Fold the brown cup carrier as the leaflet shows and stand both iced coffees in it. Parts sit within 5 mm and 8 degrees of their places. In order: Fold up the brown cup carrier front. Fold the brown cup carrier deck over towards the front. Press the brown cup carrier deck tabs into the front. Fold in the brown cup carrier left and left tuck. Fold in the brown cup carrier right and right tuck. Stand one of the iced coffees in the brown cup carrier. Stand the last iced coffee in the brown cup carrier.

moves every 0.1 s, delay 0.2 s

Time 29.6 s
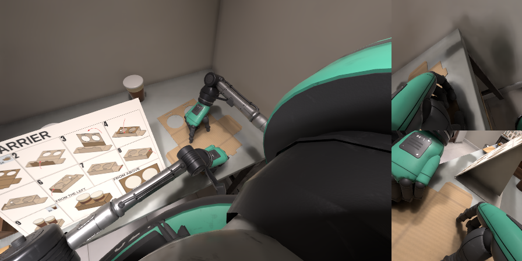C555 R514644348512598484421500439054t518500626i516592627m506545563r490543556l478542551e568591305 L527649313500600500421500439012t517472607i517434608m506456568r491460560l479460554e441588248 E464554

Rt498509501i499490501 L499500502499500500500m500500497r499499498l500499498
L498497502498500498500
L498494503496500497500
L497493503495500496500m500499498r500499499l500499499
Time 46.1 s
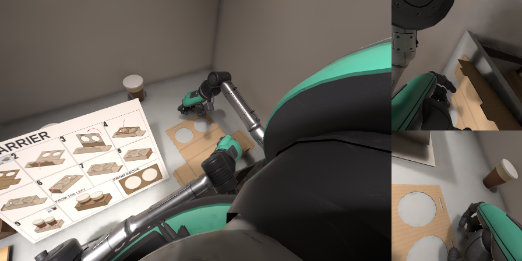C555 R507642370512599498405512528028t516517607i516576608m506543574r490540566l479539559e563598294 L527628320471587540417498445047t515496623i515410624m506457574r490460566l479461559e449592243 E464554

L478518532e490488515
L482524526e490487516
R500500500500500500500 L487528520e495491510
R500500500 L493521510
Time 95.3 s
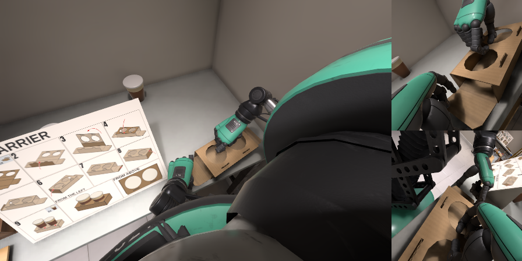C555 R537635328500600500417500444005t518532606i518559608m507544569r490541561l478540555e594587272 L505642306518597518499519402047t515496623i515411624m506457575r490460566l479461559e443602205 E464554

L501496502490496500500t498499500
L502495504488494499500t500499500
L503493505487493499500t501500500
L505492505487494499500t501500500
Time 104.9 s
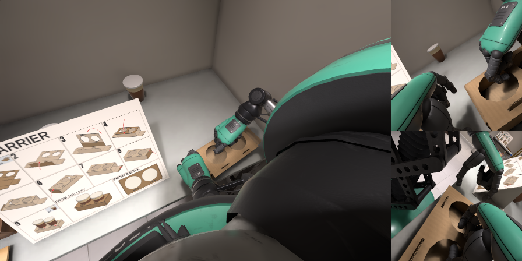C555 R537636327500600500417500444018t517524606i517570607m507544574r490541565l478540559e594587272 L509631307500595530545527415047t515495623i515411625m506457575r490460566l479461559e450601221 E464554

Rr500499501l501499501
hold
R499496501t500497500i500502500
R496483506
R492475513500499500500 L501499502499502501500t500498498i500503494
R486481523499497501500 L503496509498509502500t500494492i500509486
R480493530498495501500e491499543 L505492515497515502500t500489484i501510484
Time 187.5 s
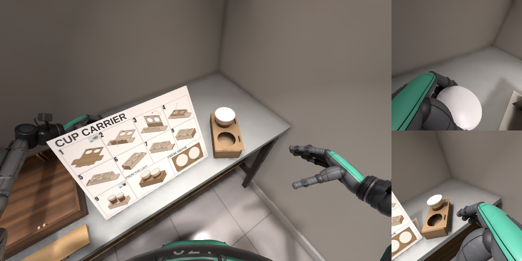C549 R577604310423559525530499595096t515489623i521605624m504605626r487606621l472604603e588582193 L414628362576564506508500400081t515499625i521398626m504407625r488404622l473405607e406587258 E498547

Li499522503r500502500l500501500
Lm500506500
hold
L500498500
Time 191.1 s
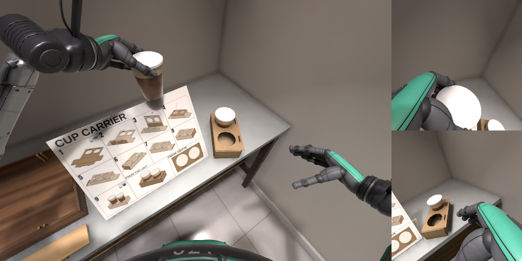C549 R577604310423559525530499595096t515489623i521605624m504605626r487606621l472604603e588582193 L479554356569564533543500410076t515497625i521403626m504409626r488406622l473408608e405576273 E498547

L553516495500492500500
L552519497500492500500
L551521498500493500500
L551523498500493500500e541508511
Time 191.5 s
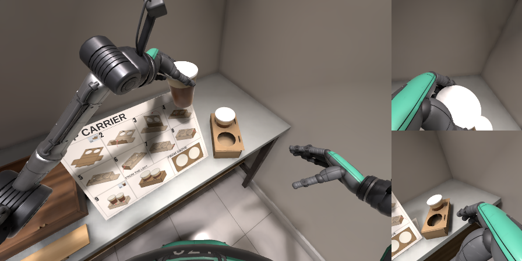C549 R577604310423559525530499595096t515489623i521605624m504605626r487606621l472604603e588582193 L501560354565564540552500415076t515496625i521403626m504409626r488406622l473408608e422581281 E498547

L550525498500492499500e542506509
L549527499500492499500e543505506
L546530500500491500500e543505502
L539536504500489500500t501478500i500518503e540505498
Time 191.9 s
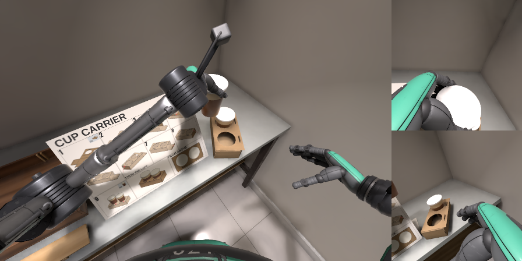C549 R577604310423559525530499595096t515489623i521605624m504605626r487606621l472604603e588582193 L522571353561564547561500421076t515496625i521403626m504409626r488406622l473407608e439584285 E498547

L530543507500487500500e536505495
L520549510499485500500e530504494
L513552511499485500500t503478500i500522503e522497501
L507554509500489500500e509491508
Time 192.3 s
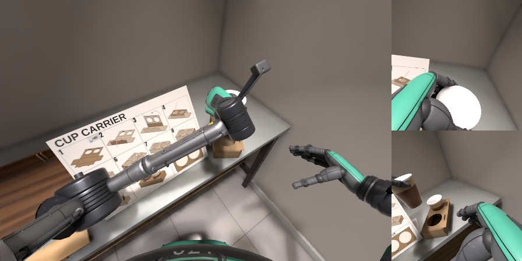C549 R576604310423559525530499595096t515489623i521605624m504605626r487606621l472604603e588582193 L535588356551564557574500433077t514497625i521400626m504409626r488406622l473407608e453586283 E498547

L503551506500493500500e501489511
L499533502i499520503e499493507
L498512500e499497503
Le499499501
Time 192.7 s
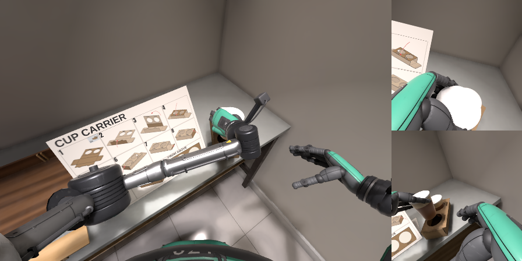C549 R576604310423559525530499595096t515489623i521605624m504605626r487606621l472604603e588582193 L537608359544564562581500442077t514497625i522401626m504409626r488406622l473407608e456583286 E498547

Lt504476500i498518503m500503500
hold
L500499500
L500501500
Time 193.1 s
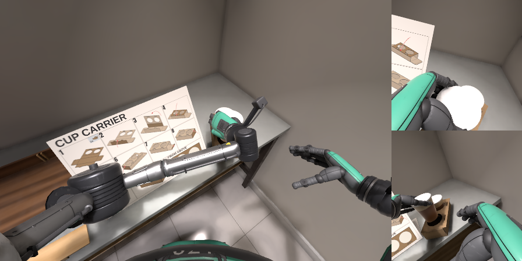C549 R576604310423559525530499595096t515489623i521605624m504605626r487606621l472604603e588582193 L536608359545564562581500442078t515498625i521401626m504410626r488406622l473407608e456583287 E498547

L500508501e501497504
L500517502501499501500e501494506
L500522502e501493507
L501524500e502494505
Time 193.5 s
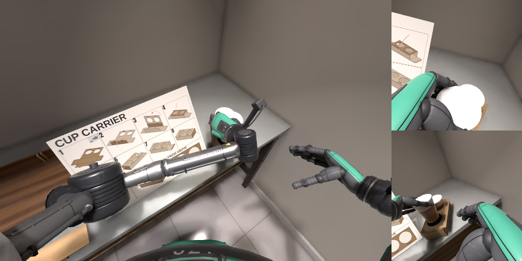C549 R577604310423559525530499595096t515489623i521605624m504605626r487606621l472604603e588582193 L536611360544564563581501442077t515498625i521401626m504410626r488406622l473407608e456581288 E498547

L500523499e502498501
L500520499e503502498
L500516499e503503497
L500512499
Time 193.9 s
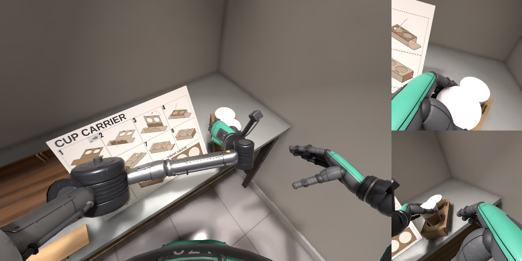C549 R576604310423559525530499595096t515489623i521605624m504605626r487606621l472604603e588582193 L537621360544564563582501442077t515498625i521401626m504410626r488406622l473407608e457580288 E498547

L499508499
L500506499
L500503500
L500502500t503477500i500519503
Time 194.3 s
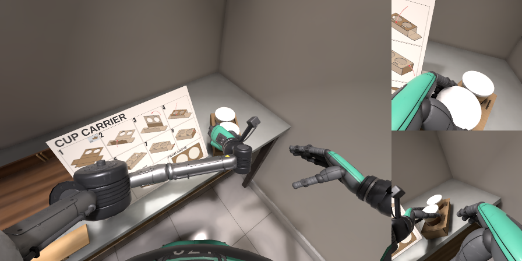C549 R576604310423559525530499595096t515489623i521605624m504605626r487606621l472604603e588582193 L537625360544564563582501442077t515498625i521401626m504410626r488406622l473407608e458581287 E498547

hold
hold
Li499521502
hold
hold
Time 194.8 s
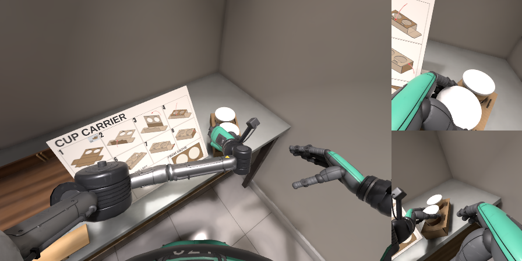C549 R577604310423559525530499595096t515489623i521605624m504605626r487606621l472604603e588582193 L537626360544564563582501442076t515498625i521403627m504410626r488406622l473407608e458582287 E498547

Lt501489501i500508502m500502500l500499500
Lt500501500i500498500m500501500l500499500
Lt500501500i500499500m500499500r500499500
L500500499t500501500i500501500m500498500r500498500l500499500
Lt501500501i500499500m500497500r500497500l500497499
Lt501501501m500497500r500496500
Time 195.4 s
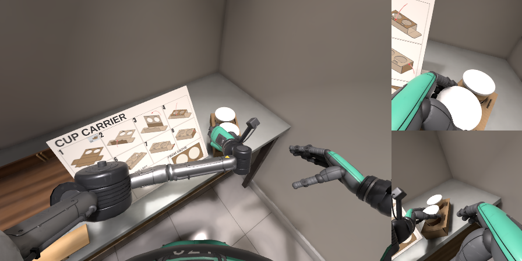C549 R577604310423559525530499595096t515489623i521605624m504605626r487606621l472604603e588582193 L537626360543564563582502442082t514501624i521400626m504409626r488406622l473407608e458582287 E498547

L500500500t501508499i500491495m500488499r500492500l500491496
Lt501510498i500485493m500487500r500490500l499492496
Lt501510497i500488493m500490499l499493496
Lt500504499i500497499
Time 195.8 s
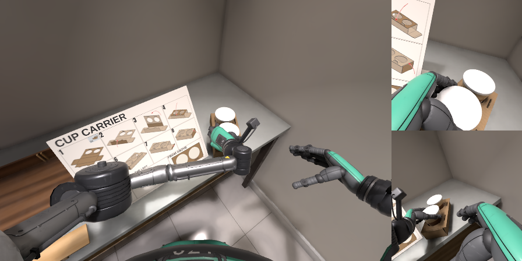C549 R577604310423559525530499595096t515489623i521605624m504605626r487606621l472604603e588582193 L537626360544564563582501442096t515508624i521395624m504400626r488398622l473401605e458582287 E498547

Lt500500501i500503502
Li500505503
Lt500498501i500505503
Li500505503
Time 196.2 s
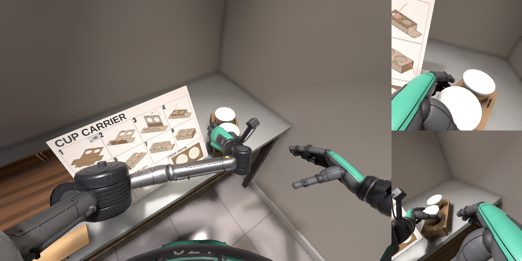C549 R577604310423559525530499595096t515489623i521605624m504605626r487606621l472604603e588582193 L537626360544564563582501442096t515514622i521387621m504394625r488393622l473398604e458582287 E498547

L497493496t500498501
L493480489
L491470483
L493466481e484497505
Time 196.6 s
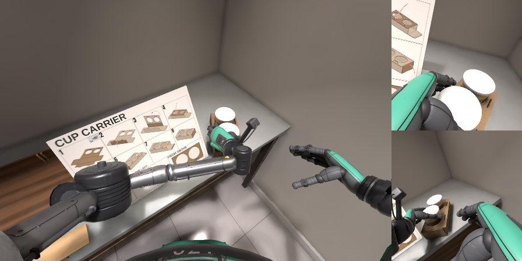C549 R576604310423559525530499595096t515489623i521605624m504605626r487606621l472604603e588582193 L536624359544564563582501442096t515512623i521394624m504393625r488393622l473399604e456582287 E498547

L496466480e488495505
L498466480e492495504
L500467478e496497503
L501469476500500501500e500497503
